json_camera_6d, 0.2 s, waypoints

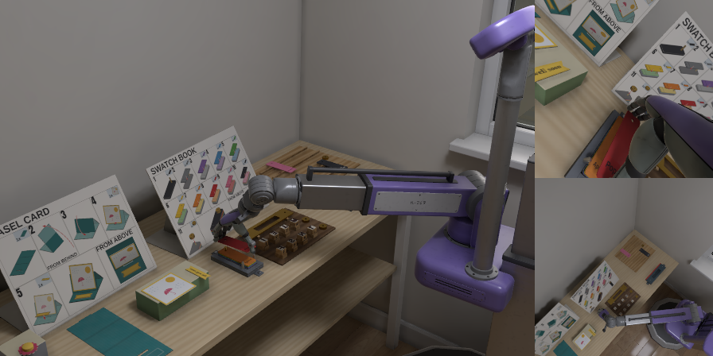R -97 198 1994, 10 89 44, -81 -19 55, 93, tips 15 -19 117, 22 113 113, 4 111 121, -13 111 116, -28 102 98. Base. Camera 1135, 0 -90 -45
{"arm": {"position": [-0.097, 0.198, 1.994], "rotation": [-0.577, 0.409, -0.707, -0.811, -0.186, 0.555], "gripper": 0.093, "thumb": [0.015, -0.019, 0.117], "index": [0.022, 0.113, 0.113], "middle": [0.004, 0.111, 0.121], "ring": [-0.013, 0.111, 0.116], "little": [-0.028, 0.102, 0.098]}, "base": [0.000, 0.000, 0.000]}

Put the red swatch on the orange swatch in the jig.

{"arm": {"position": [-0.098, 0.199, 1.995], "rotation": [-0.577, 0.407, -0.709, -0.812, -0.185, 0.554], "gripper": 0.093, "thumb": [0.014, -0.018, 0.117], "index": [0.021, 0.113, 0.113], "middle": [0.004, 0.103, 0.122], "ring": [-0.012, 0.109, 0.117], "little": [-0.028, 0.102, 0.099]}, "base": [0.000, 0.000, 0.000]}
